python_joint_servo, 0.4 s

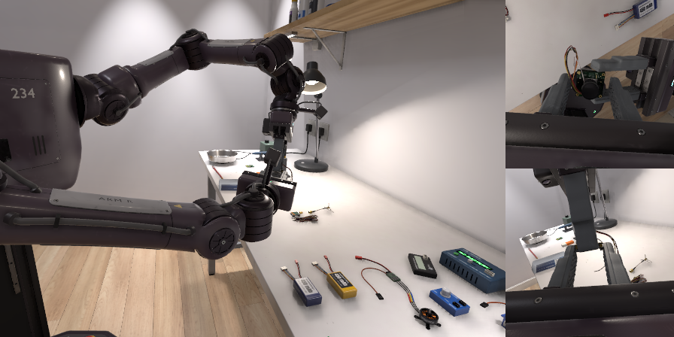R joints 77 -11 -104 49 18 42 -85, 491 352 916, -23 97 4, 97 23 -11, 31. L joints -24 121 24 94 -68 45 134, 487 371 928, 9 -36 -93, 26 -89 37, 46. Torso joints 562. Camera 728 -224 1114, -44 85 -29, 88 47 4
right.servo_j([1.345, -0.188, -1.811, 0.858, 0.312, 0.735, -1.484])
right.gripper.move(0.031)
left.servo_j([-0.425, 2.116, 0.422, 1.632, -1.184, 0.793, 2.337])
left.gripper.move(0.046)
torso.move(0.562)

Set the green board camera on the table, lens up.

right.gripper.move(0.023)
left.servo_j([-0.431, 2.120, 0.424, 1.627, -1.182, 0.797, 2.337])
left.gripper.move(0.023)
